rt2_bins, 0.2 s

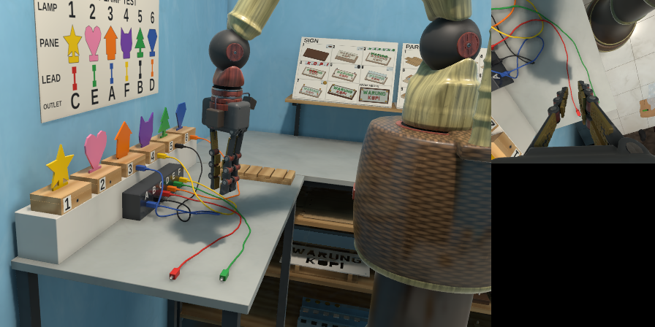R 481 246 157, 2 -2 -100, -94 34 -2, 22. Base. Camera 206 1171 471, 23 -94 -27, -97 -25 6

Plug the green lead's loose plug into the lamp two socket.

0 113 162 118 129 128 149 212 128 128 128
